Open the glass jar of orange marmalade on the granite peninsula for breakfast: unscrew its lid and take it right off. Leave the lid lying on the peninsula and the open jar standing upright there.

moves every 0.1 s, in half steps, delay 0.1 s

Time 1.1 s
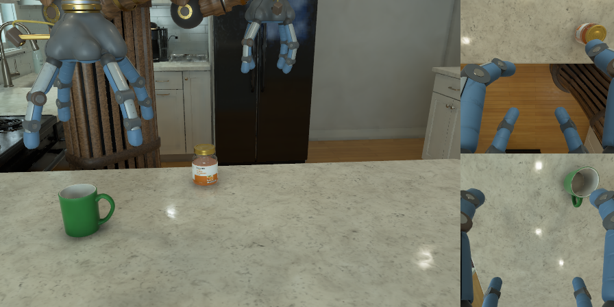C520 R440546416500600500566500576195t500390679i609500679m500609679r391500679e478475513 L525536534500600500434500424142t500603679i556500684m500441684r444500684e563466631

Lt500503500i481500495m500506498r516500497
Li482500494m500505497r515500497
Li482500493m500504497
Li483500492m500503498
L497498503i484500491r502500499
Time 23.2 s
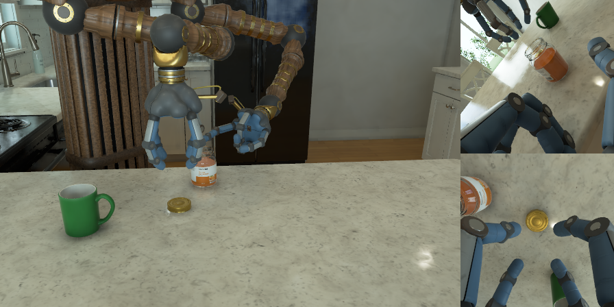C520 R466583473500600500437500423074t500453679i547500679m500547679r453500679e487525574 L501597534454523414412495546118t500606679i475500610m500468679r517500647e562528679

hold
hold
hold
hold
hold
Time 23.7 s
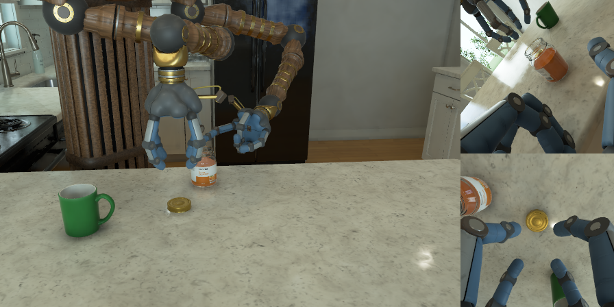C520 R466583473500600500437500423074t500453679i547500679m500547679r453500679e487525574 L501597534454523414412495546118t500606679i475500610m500468679r517500647e562528679

done
